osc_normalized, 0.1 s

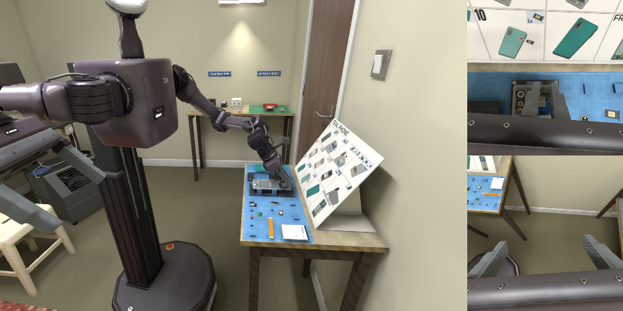R 272 -484 352, 61 18 -77, 32 -95 3, 110. L 576 119 63, 60 4 -80, 8 -100 1, 13. Base. Camera 559 -687 535, -23 88 -42, 97 24 -2

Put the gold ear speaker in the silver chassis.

[0.000, 0.000, 0.000, 0.000, 0.000, 0.000, -1.00, 0.013, 0.021, -0.011, 0.000, 0.002, 0.026, 0.78, 0.000, 0.000, 0.000]
